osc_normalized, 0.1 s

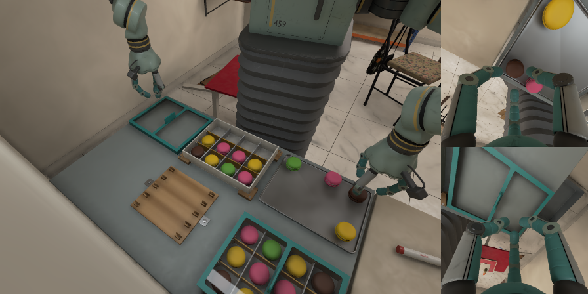R 319 -386 119, 0 0 -100, -23 -97 0, 21, tips 0 -19 147, 16 9 146, -16 9 147. L 389 286 66, 0 0 -100, 80 -60 0, 48, tips 0 32 147, 27 -16 147, -28 -16 147. Base. Camera 801 77 553, -60 -28 -75, -40 92 -2

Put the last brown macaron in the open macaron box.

[0.000, 0.000, 0.000, 0.000, 0.000, 0.000, 0.70, 0.000, 0.000, 0.000, 0.000, 0.000, 0.000, 0.000, 0.000, 0.000, 0.000, -0.001, -0.032, 0.000, 0.000, 0.000, 0.33, 0.000, 0.000, 0.000, 0.000, 0.000, 0.000, 0.000, 0.000, 0.000, 0.000, 0.000, 0.000]
